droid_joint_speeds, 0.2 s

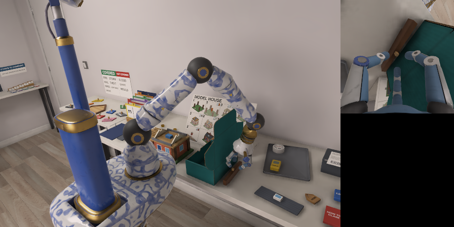R joints 40 45 -2 99 19 52 -148, 416 -235 875, -3 34 -94, -5 94 34, 41, tips 0 -29 146, 25 14 146, -24 14 146. Torso joints 582. Base. Camera -447 -671 1548, 67 64 -38, 65 -75 -10

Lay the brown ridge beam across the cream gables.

[-0.02, 0.04, 0.03, 0.08, 0.02, -0.13, 0.00, 0.71, 0.000, 0.000, 0.000, 0.000, 0.000, 0.000, 0.000, 0.000, 0.000, 0.000, 0.000, 0.000, 0.00]
